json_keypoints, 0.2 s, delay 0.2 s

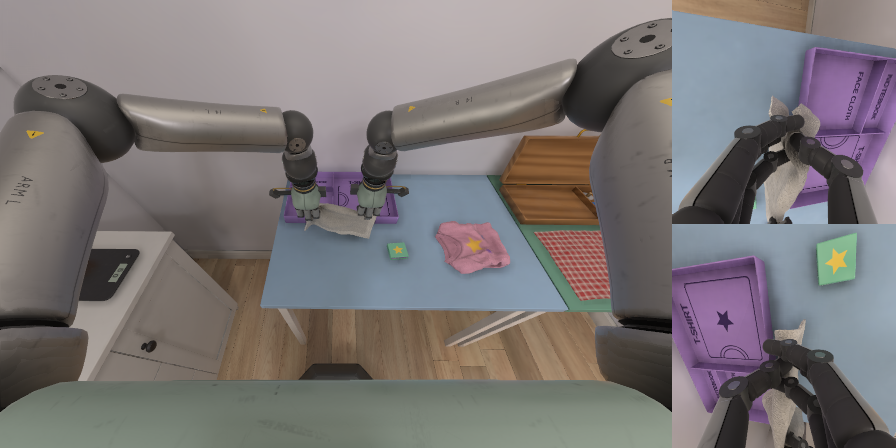R 597 -96 917, 21 0 -98, -98 1 -21, 0, tips 0 1 140, 23 -13 140, 0 11 151, -23 -13 140. L 594 80 913, 21 0 -98, 98 -1 21, 5, tips 0 15 143, 23 12 141, 0 -8 148, -23 5 144. Base. Head 0 52. Camera 132 0 1444, 62 0 -79, 0 -100 0
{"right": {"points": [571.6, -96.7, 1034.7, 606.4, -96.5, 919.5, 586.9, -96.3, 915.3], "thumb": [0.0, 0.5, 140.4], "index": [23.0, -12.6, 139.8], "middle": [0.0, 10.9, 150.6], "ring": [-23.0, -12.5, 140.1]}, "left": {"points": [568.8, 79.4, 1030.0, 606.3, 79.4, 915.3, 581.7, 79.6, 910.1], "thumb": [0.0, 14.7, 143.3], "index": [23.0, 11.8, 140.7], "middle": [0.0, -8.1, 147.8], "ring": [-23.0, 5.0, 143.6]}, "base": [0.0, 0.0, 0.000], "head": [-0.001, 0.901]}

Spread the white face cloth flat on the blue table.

{"right": {"points": [563.4, -97.1, 1029.7, 603.7, -96.9, 916.3, 584.3, -96.7, 911.1], "thumb": [0.0, 14.3, 131.3], "index": [23.0, -12.7, 139.8], "middle": [0.0, -14.8, 138.5], "ring": [-23.0, -12.7, 140.1]}, "left": {"points": [561.2, 79.7, 1021.8, 601.7, 79.7, 908.4, 582.3, 79.9, 903.3], "thumb": [0.0, -5.2, 132.9], "index": [23.0, 12.2, 139.6], "middle": [0.0, 10.9, 138.9], "ring": [-23.0, 12.6, 139.3]}, "base": [0.0, -0.3, 0.000]}
